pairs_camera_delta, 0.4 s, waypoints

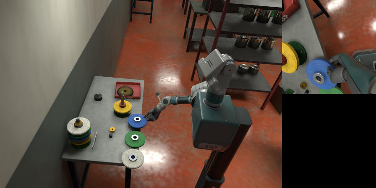R 26 181 1680, -89 43 -15, 12 53 84, 7, tips 20 57 115, 22 82 127, 3 77 127, -10 40 66, -22 39 60. Base. Camera 1246, 6 -78 -63

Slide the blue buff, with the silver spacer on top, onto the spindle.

position x=-20 y=-117 z=-91 rotation rx=+0.5 ry=-1.8 rz=-2.3 grip=-7 thumb thumb_x=+3 thumb_y=+21 thumb_z=-18 index index_x=-1 index_y=-15 index_z=-1 middle middle_x=+1 middle_y=-12 middle_z=-3 ring ring_x=+0 ring_y=+0 ring_z=+0 little little_x=+0 little_y=+0 little_z=+0 | base forward=+0 left=+0 turn_left=+0.0
